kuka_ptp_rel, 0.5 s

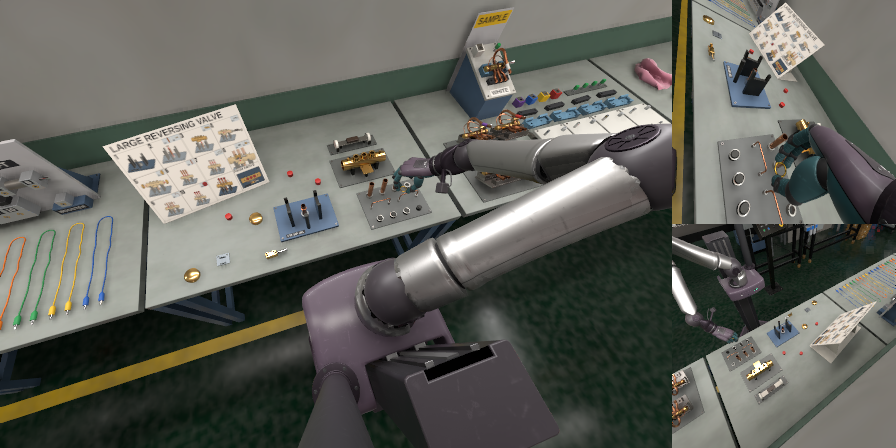R joints 87 51 46 108 7 38 -103, 394 -228 146, 2 2 -100, 71 70 3, 17, tips 15 31 124, 23 63 125, 6 63 125, -10 41 62, -22 40 56. Torso joints 812. Base. Camera 2 133 822, 44 -14 -89, -30 -95 0

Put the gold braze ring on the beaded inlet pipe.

PTP_REL {A1 -10.33, A2 -2.89, A3 3.75, A4 10.96, A5 4.05, A6 -15.82, A7 7.96}
GRIP(2.1)
